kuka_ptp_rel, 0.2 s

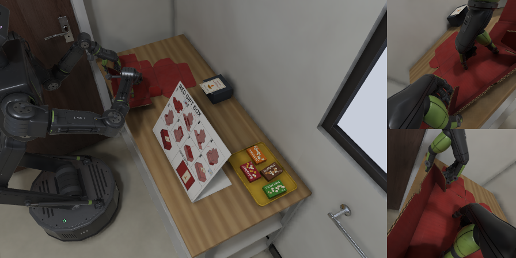R joints 63 8 -77 74 66 -53 -8, 504 115 15, 2 1 -100, 36 93 1, 64, tips 15 -8 124, 15 98 126, 6 44 74, -10 40 66, -21 39 60. L joints 11 15 5 124 21 -98 -3, 439 251 48, -1 0 -100, -98 18 1, 32, tips 15 -17 124, 21 -71 125, 4 -56 125, -12 -57 122, -28 -62 109. Torso joints 393. Base. Camera 284 -1075 1188, 27 55 -79, 91 -41 3

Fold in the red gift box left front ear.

R: GRIP(49.5)
R: SET_thumb({thumb_x -0.8, thumb_y -1.4, thumb_z -0.6})
L: PTP_REL {A1 -0.06, A2 -0.05, A3 -0.08, A4 0.09, A5 -0.08, A6 0.00, A7 0.06}
L: GRIP(29.9)
L: SET_thumb({thumb_x -0.1, thumb_y -2.0, thumb_z 0.0})
L: SET_middle({middle_x 0.0, middle_y 1.6, middle_z 0.0})
L: SET_ring({ring_x 0.0, ring_y 1.6, ring_z 0.0})
L: SET_little({little_x -0.6, little_y 0.9, little_z 0.5})
